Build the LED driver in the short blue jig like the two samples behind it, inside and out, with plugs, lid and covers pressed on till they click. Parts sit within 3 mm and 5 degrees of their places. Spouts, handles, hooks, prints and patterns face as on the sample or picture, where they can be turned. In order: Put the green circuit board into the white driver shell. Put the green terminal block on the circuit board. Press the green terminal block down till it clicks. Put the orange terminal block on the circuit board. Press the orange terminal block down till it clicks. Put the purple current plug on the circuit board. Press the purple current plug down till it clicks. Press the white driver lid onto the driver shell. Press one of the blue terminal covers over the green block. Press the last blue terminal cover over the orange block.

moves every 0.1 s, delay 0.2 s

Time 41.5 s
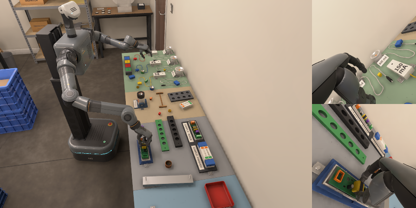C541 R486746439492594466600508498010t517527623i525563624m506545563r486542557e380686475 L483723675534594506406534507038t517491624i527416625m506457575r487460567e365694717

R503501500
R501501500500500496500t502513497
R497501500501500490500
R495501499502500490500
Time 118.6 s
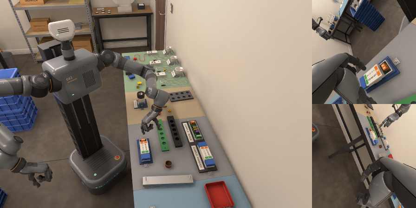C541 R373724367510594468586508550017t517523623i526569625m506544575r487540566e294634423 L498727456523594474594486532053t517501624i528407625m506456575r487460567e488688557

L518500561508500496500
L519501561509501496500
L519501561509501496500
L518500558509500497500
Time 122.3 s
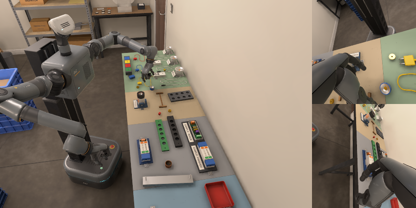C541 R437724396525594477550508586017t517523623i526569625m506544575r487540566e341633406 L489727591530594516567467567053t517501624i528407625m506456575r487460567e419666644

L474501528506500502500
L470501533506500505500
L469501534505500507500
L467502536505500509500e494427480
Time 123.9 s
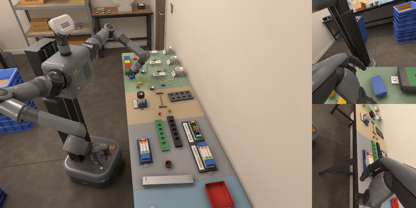C541 R437724396525594477550508586017t517523623i526569625m506544575r487540566e341633406 L452745633484595526577495564053t517501624i528407625m506456575r487460567e408654648

hold
hold
L500500499
L500500499
hold
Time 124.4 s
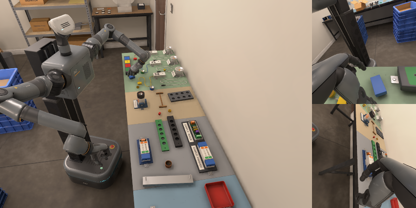C541 R437724396525594477550508586017t517523623i526569625m506544575r487540566e341633406 L452746633484595527577495564053t517501624i528407625m506456575r487460567e408654648

hold
L497504502t500497500i499505500
L495509505
L492517509t500497500i499505500
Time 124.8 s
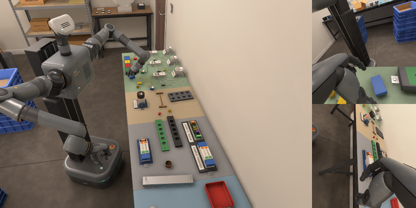C541 R437724396525594477550508586017t517523623i526569625m506544575r487540566e341633406 L452746633484595527577495564052t517500624i528408625m506456575r487460567e408654648

L491522511500499500500t500497500i499505500
L494519508t500497500i499505500
L497512505t500497500i500505500
L499506502t500497500i500505500
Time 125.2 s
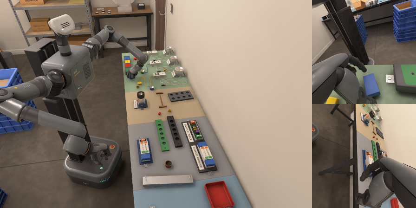C541 R437724397525594477550508586017t517523623i526569625m506544575r487540566e341633406 L448754637484595526576495564044t517496624i527415625m506456575r487460567e407658648

Li500505500
Lt500498500i500505500
Lt500498500i500505500
Lt500498500i500505500
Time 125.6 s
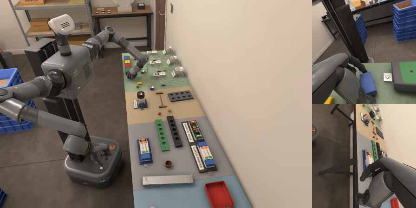C541 R437724396525594477550508586017t517523623i526569625m506544575r487540566e341633406 L448756637484595526576495564038t517493624i526421625m506456575r487460567e407659649

Lt500498500i500505500
Lt500497500i500505500
Lt500497500i500505500
Lt500499500i500502500
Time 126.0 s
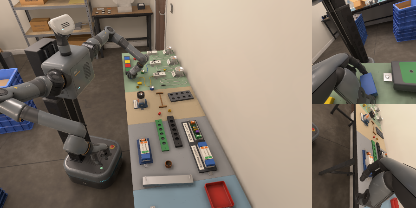C541 R437724397525594477550508586017t517523623i526569625m506544575r487540566e341633406 L448756637484595526576495564034t517491624i526427625m506456575r487460567e407659649

Lt500494500i499506499m500500498r500500498
Lt500489499i499511497m500500497r500500497
Lt501487499i499512497m500500497r500500497
Lt502485499i499514497m500500497r500500497
Lm500500497r500500497
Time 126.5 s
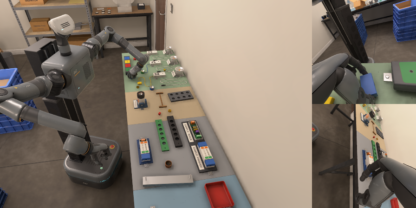C541 R437724397525594477550508586017t517523623i526569625m506544575r487540566e341633406 L448756637484595526576495564031t516490624i526429625m506456572r487460564e407659649

Lm500500497r500500497
Lm500500497r500500497e505493498
Le508488497
Lm500500497r500499497e508489497
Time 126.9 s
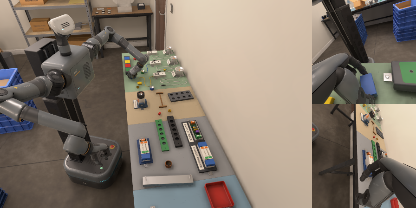C541 R437724397525594477550508586017t517523623i526569625m506544575r487540566e341634406 L448756637484595527577495564031t516490624i526430625m506456568r487460560e408658648

Le505492498
Lm500500497e507492497
Lr500499499
hold
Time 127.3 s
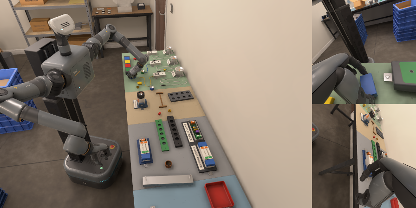C541 R437724397525594477550508586017t517523623i526569625m506544575r487540566e341633406 L448756637484595527577495564031t516490624i526429625m506456565r487459558e411654647

L499500500
hold
hold
L500495500
L501488500500499500500
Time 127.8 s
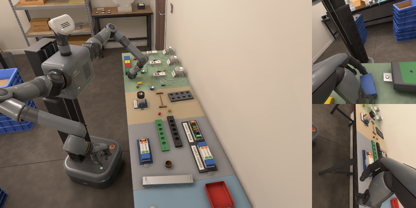C541 R437724397525594477550508586017t517523623i526569625m506544575r487540566e341633406 L448756637484595527577495564031t516490624i526429625m506456564r487458557e411653647

L502479500500497499500
L502470499500493499500
L504458495501488498500
L507450488501483497500
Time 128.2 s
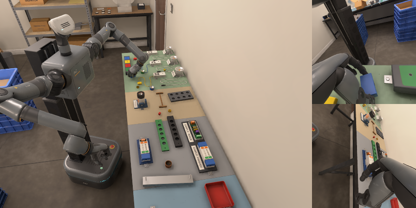C541 R437724397525594477550508586017t517523623i526569625m506544575r487540566e341633406 L449751637484595526575494566031t516490624i526429625m506456564r487458557e411649646

L511451475501479496500t504485499m500499499r500499499
L514457462501478496500
L516469451501478496500
L518481444500477496500
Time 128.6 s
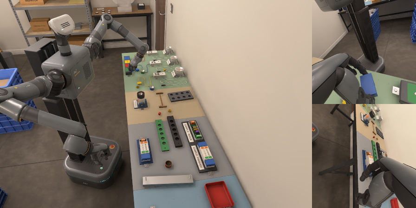C541 R437724397525594477550508586017t517523623i526569625m506544575r487540566e341633406 L452731632483596524557490582031t516490624i526429625m506456564r486458557e407631642

L518491441500477496500
L517497440500477496500
L517500439500477495500
L518500439500477495500
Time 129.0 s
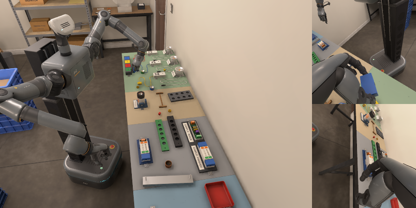C541 R437724396525594477550508586017t517523623i526569625m506544575r487540566e341633406 L460721608481596520526485595031t517490624i526429625m506455563r486457556e406627640

L518500439499477495500
L517501440499477495500
L517501440499477495500t501485498i499514496
L517499438498477495500
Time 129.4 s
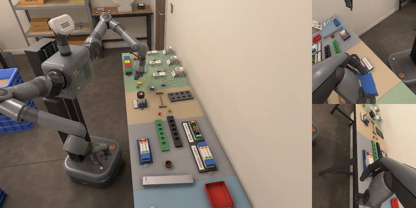C541 R437724396525594477550508586017t517523623i526569625m506544575r487540566e341633406 L467721582481597515491483598031t518490624i526429625m506455563r486457556e409635643

L516499437498476495500
L514499437498476495500
L512499436497476495500
L511499436497476496500
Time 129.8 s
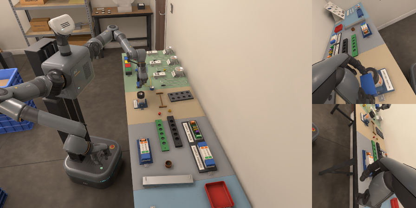C541 R437724397525594477550508586017t517523623i526569625m506544575r487540566e341633406 L474721555482598508457485589031t516490623i526430625m506455563r486457556e419658644

L509499436497477496500
L507500436497477496500
L505500436496476497500
L504500436496476497500
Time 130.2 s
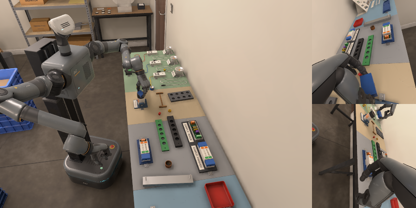C541 R437724397525594477550508586017t517523623i526569625m506544575r487540566e341633406 L479721527486599500428490569031t516490623i526430625m506455563r486457556e436680630

L503499436496476497500
L502500436495476498500e520515430
L502501436494477499500e514509429
L502503436494477499500e506507428
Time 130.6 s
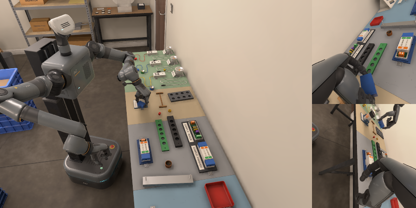C541 R437724396525594477550508586017t517523623i526569625m506544575r487540566e341633406 L481721500491599491408495539031t516490623i526430625m506455563r486457556e450693603

L502509437494476499500e498506429
L501517440493477499500e491505433
L501529449493478500500e484507444
L501539462493479500500e481510457
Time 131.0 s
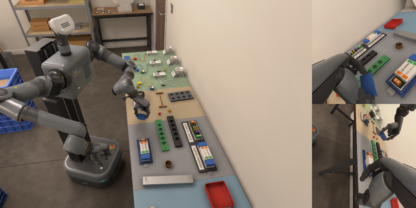C541 R437724396525594477550508586017t517523623i526569625m506544575r487540566e341633406 L482723469497598479400497501031t516490623i526430625m506455563r486457556e452696565

L500541479494484500500t504485499
L499536492496490500500
L499526498497494499500
L499517500
